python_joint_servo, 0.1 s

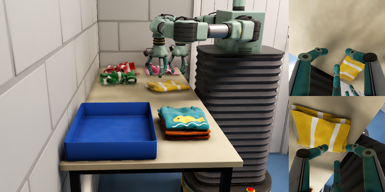R joints 89 24 -94 136 -128 106 81, 313 -72 108, 0 0 -100, -100 5 0, 53, tips 0 -34 147, 30 18 147, -30 17 147. L joints 92 31 -92 111 -123 107 26, 454 109 137, 0 0 -100, 94 -33 0, 53, tips 0 34 147, 30 -17 147, -30 -17 147. Torso joints 326. Base. Camera 600 1597 506, -5 -95 -31, -100 5 1
right.servo_j([1.550, 0.425, -1.645, 2.382, -2.239, 1.855, 1.420])
right.gripper.move(0.053)
right.move_thumb(0.000, -0.034, 0.147)
right.move_index(0.030, 0.018, 0.147)
right.move_middle(-0.030, 0.017, 0.147)
left.servo_j([1.608, 0.537, -1.604, 1.931, -2.149, 1.872, 0.457])
left.gripper.move(0.053)
left.move_thumb(0.000, 0.034, 0.147)
left.move_index(0.030, -0.017, 0.147)
left.move_middle(-0.030, -0.017, 0.147)
torso.move(0.326)
base.move(0.000, 0.000, 0.000)

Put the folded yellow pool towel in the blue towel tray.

right.servo_j([1.521, 0.385, -1.622, 2.372, -2.288, 1.913, 1.639])
left.servo_j([1.602, 0.507, -1.613, 1.936, -2.142, 1.830, 0.348])
left.move_index(0.030, -0.018, 0.147)
left.move_middle(-0.029, -0.016, 0.147)
torso.move(0.328)
